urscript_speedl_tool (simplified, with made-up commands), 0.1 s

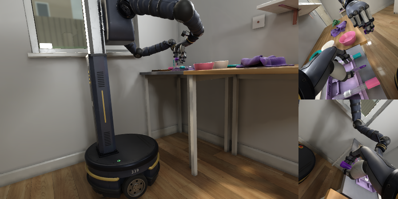R 202 -62 1230, -19 95 26, -57 -33 76, 15, tips 15 29 124, 24 59 126, 6 59 125, -10 43 55, -22 42 51. L 245 -38 1400, -6 96 -26, -60 17 78, 31, tips 15 -24 124, 24 -70 125, 6 -69 125, -10 -41 65, -21 -40 59. Base. Camera 807, -1 17 98, 100 6 0

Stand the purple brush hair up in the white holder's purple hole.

right: speedl(in_tool([-0.002, -0.005, -0.004, 0.00, 0.00, 0.00]), a=5)
right: rq_move(255)
right: set_thumb([0.000, 0.000, 0.000])
right: set_index([0.000, 0.000, 0.000])
right: set_middle([0.000, 0.000, 0.000])
right: set_ring([0.000, 0.000, 0.000])
right: set_little([0.000, 0.000, 0.000])
left: speedl(in_tool([0.084, -0.005, 0.005, -0.19, 0.38, -0.04]), a=5)
left: rq_move(173)
left: set_thumb([0.000, 0.000, 0.000])
left: set_index([0.000, 0.000, 0.000])
left: set_middle([0.000, 0.000, 0.000])
left: set_ring([0.000, 0.010, 0.014])
left: set_little([0.004, 0.011, 0.014])
set_base([0.000, 0.000, 0.00])
